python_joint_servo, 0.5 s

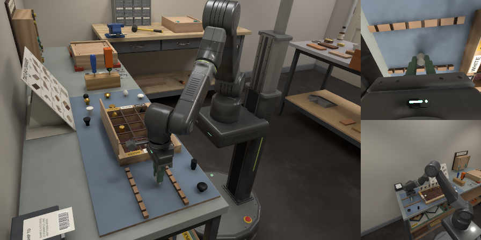R joints -39 48 77 0 55 40, 532 302 50, 0 0 -100, -1 -100 0, 20. Torso joints 476. Base. Camera 781 896 660, -40 -75 -52, -90 44 6
arm.servo_j([-0.685, 0.839, 1.338, 0.000, 0.960, 0.699])
arm.gripper.move(0.020)
torso.move(0.476)
base.move(0.000, 0.000, 0.000)

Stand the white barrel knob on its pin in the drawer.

arm.servo_j([-0.595, 0.696, 1.430, 0.001, 1.012, 0.609])
arm.gripper.move(0.000)
